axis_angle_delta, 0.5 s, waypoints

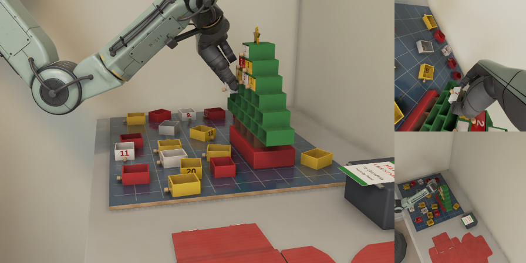R 679 0 169, 51 -2 -86, 4 100 0, 25, tips 20 26 149, 20 85 150, 8 54 76, -13 52 67. Base. Camera 380 -938 363, 22 93 -31, 97 -23 -1

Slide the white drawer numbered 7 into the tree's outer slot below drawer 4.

position: 0.0 0.0 0.0; gripper: 3.1; thumb: 0.0 -0.4 0.0; index: 0.0 0.4 0.0; middle: 0.0 -0.1 0.1; ring: 0.0 -0.1 0.0
